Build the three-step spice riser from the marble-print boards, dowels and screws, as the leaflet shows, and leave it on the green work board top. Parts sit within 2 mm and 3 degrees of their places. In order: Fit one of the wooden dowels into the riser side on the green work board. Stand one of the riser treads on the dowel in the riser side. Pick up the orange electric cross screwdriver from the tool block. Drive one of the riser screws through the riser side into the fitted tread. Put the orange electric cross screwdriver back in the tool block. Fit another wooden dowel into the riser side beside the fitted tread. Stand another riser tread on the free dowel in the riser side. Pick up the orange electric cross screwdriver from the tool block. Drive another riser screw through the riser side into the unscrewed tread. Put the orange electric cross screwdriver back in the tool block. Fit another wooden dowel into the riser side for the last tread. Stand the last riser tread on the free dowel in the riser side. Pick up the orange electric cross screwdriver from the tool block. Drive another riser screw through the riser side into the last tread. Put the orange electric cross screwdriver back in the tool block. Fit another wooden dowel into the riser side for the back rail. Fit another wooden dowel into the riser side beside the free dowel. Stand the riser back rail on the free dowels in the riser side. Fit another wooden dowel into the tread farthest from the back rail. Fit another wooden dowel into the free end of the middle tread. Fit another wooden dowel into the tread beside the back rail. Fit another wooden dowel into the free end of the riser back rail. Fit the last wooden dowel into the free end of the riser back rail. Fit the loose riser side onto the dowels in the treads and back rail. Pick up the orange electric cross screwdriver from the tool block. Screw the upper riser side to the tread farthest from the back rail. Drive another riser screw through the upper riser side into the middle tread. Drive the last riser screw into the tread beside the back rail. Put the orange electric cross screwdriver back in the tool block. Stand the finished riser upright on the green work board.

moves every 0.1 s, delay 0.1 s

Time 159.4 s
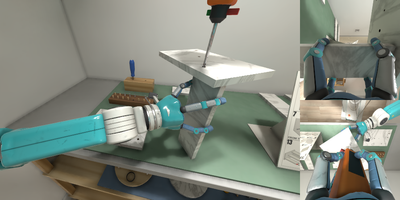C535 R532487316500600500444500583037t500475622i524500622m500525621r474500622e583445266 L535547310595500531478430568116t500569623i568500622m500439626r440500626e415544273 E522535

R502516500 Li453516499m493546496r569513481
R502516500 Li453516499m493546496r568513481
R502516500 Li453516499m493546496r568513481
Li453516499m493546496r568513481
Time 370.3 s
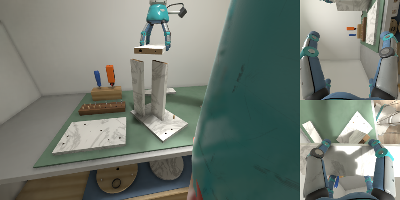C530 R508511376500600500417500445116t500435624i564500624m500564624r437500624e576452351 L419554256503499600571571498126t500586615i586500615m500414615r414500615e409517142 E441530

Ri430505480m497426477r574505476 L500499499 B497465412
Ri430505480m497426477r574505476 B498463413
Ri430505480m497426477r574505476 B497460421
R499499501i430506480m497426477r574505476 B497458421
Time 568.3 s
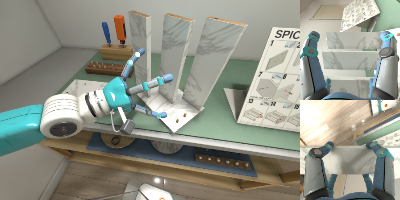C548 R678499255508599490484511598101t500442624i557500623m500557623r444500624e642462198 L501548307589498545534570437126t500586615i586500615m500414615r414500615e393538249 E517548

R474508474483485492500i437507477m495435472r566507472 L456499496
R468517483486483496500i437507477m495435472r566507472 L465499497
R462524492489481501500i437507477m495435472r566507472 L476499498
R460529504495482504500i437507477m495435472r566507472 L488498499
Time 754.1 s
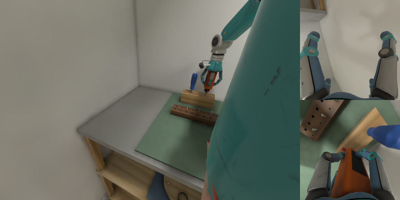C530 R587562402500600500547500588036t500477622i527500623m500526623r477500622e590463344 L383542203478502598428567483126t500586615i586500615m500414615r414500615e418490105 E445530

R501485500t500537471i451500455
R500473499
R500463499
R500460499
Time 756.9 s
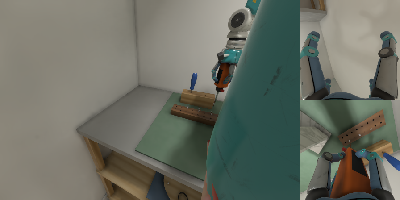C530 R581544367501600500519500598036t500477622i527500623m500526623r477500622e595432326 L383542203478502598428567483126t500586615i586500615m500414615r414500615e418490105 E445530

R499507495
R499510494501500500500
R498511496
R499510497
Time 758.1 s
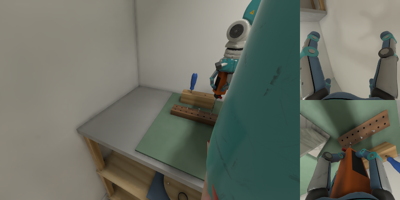C530 R581552365500600501519499598036t500477622i527500622m500526623r478500622e594436330 L383543203478502598428567483126t500586615i586500615m500414615r414500615e418490105 E445530

hold
R501498499
R501491499
R500482500
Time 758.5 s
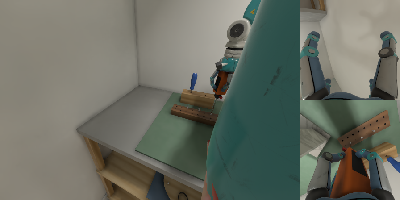C530 R581551365500600501519499598036t500477622i527500622m500526623r478500622e594435329 L383542203478502598428567483126t500586615i586500615m500414615r414500615e418490105 E445530

R499475499
R500474499
R501478500
R500486500
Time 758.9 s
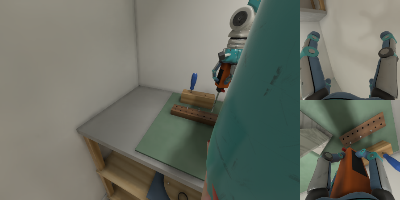C530 R581542365501600501519499598036t500477622i527500622m500526623r478500622e595430325 L383542203478502598428567483126t500586615i586500615m500414615r414500615e418490105 E445530

hold
hold
hold
R501498500
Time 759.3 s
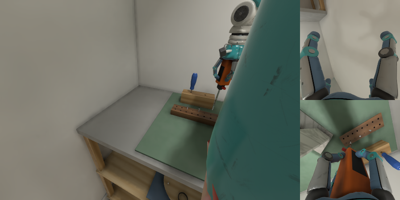C530 R581540365500600501519499598036t500477622i527500622m500526623r478500622e595428323 L383542203478502598428567483126t500586615i586500615m500414615r414500615e418490105 E445530

hold
hold
hold
R495495501e503502499
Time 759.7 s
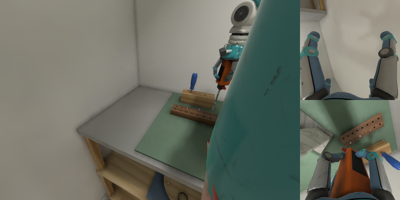C530 R581540365501600501519499598036t500477622i527500622m500526623r478500622e595428323 L383542203478502598428567483126t500586615i586500615m500414615r414500615e418490105 E445530

R488491502
R476485503
R465479504
R458475505500500501500
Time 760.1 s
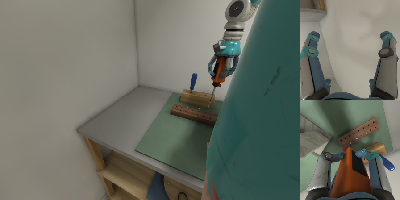C530 R573536366501600501519499598036t500477622i527500622m500526623r478500622e595428322 L383542203478502598428567483126t500586615i586500615m500414615r414500615e418490105 E445530

R455473506
R453472506
R451471506499500500500
R452472506
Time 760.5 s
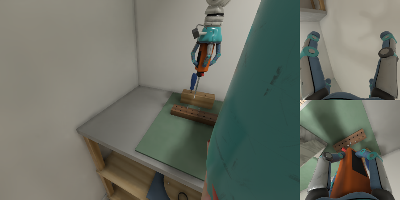C530 R554525369500600501519499598036t500477622i526500622m500526623r478500622e593428324 L383542203478502598428567483126t500586615i586500615m500414615r414500615e418490105 E445530

R453472506
R454473506
R455473506500500501500
R457474506
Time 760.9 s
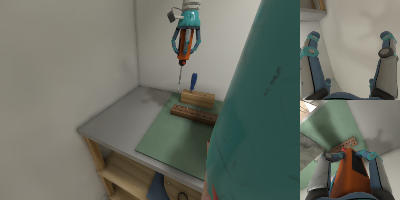C530 R533514372501600500519500598036t500477622i526500622m500526623r478500622e591436332 L383543203478502598428567483126t500586615i586500615m500414615r414500615e418490105 E445530

R462477505
R472482503
R484489501
R494493499500500500500
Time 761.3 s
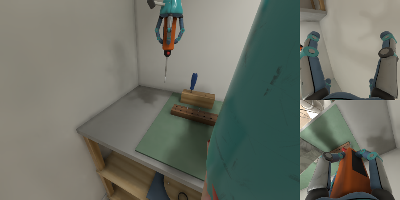C530 R519506374500600501519499598036t500477622i526500622m500526623r478500622e586455345 L383543203478502598428567483126t500586615i586500615m500414615r414500615e418490105 E445530

R499496499
hold
hold
hold
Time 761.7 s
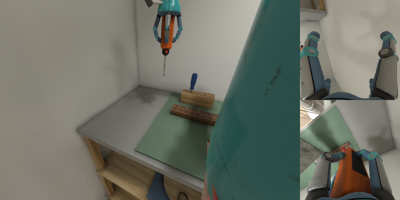C530 R518505374500600501519499598036t500477622i526500622m500526623r478500622e584458346 L383542203478502598428567483126t500586615i586500615m500414615r414500615e418490105 E445530

hold
R501499499
hold
R501498499
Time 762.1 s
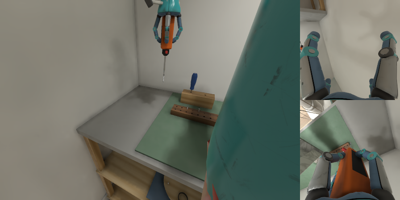C530 R518506374500600500519500598036t500477622i526500622m500526623r478500622e585458346 L383542203478502598428567483126t500586615i586500615m500414615r414500615e418490105 E445530

hold
hold
B499500500
B493500500
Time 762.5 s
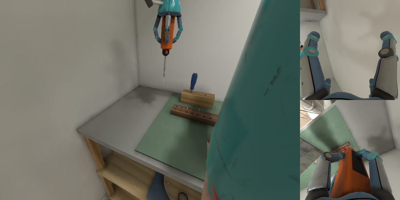C530 R518506374500600500519500598036t500477622i526500622m500526623r478500622e585458346 L383543203478502598428567483126t500586615i586500615m500414615r414500615e418490105 E445530

B482500500
B470500501
B459499502
B448499503
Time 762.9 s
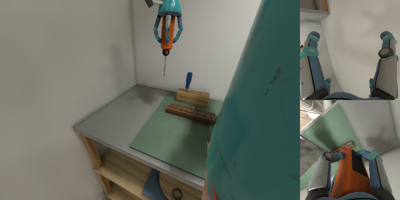C530 R518506374501600500519500598036t500477622i526500622m500526623r478500622e584457347 L384543203478502598428567483126t500586615i586500615m500414615r414500615e417490106 E445530

B442499502
B438499502
B437499502
B439499501
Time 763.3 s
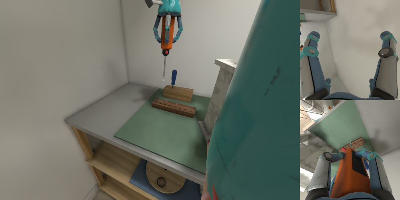C530 R518506374501600500519500598036t500477622i526500622m500526623r478500622e582458348 L383543203478502598428567483126t500586615i586500615m500414615r414500615e415490107 E445530

B444499500
B451499499
B462499499
B473499499
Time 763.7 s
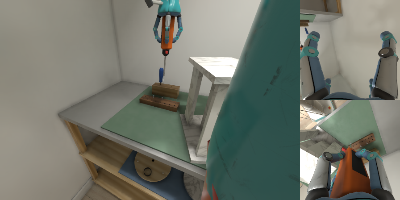C530 R518505374500600501519499598036t500477622i526500622m500526623r478500622e582458348 L383542203478502598428567483126t500586615i586500615m500414615r414500615e416490107 E445530

B486499499
hold
hold
hold
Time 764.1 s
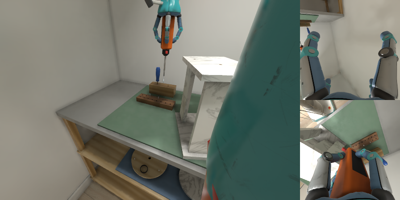C530 R518505374500600501519499598036t500477622i526500622m500526623r478500622e585458346 L383542203478502598428567483126t500586615i586500615m500414615r414500615e418490105 E445530

hold
R501490500501503501500 B500500500
R499482502502506503500
R498471505503510505500
